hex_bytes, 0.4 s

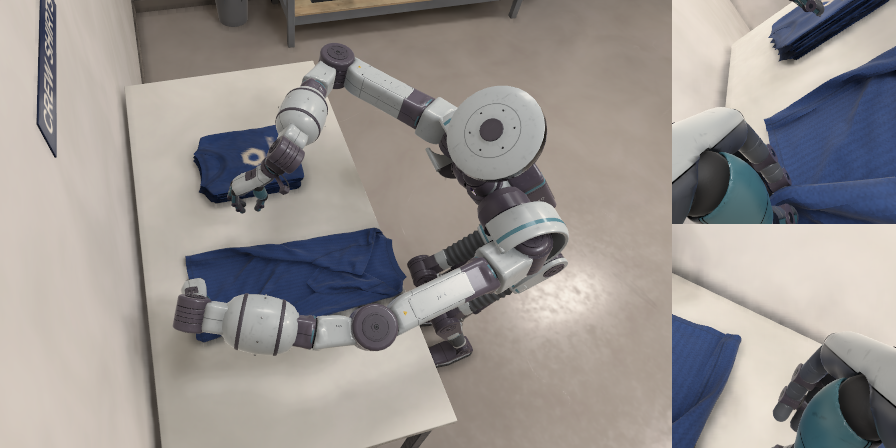R -187 1371 1014, 1 100 1, -100 1 -2, 25, tips 21 35 153, 30 81 155, 6 81 155. L -299 1437 691, -1 100 1, 36 1 -93, 0, tips 23 -51 151, 29 -71 154, 6 -71 153. Base. Camera 1509, 5 82 57, 100 -6 0

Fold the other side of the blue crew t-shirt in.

800800800800800800C968008008008008008008008008007D07CF833800800800FFF800800800800800800800800800800800800
